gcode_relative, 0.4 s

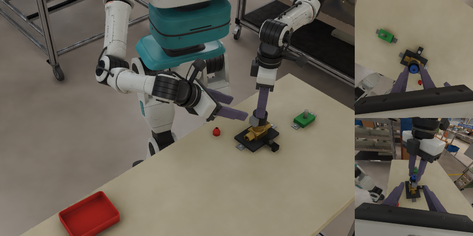R 543 -77 155, -6 82 -56, 100 7 0, 67. L 537 16 116, 0 0 -100, 81 -59 0, 37. Base. Camera 1388 -600 1004, -69 28 -67, 38 93 0

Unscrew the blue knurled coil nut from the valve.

T2 G91 G1 X0.2 Y-0.1 Z0.0 A0.0 B-0.1 C-47.1 S36.6
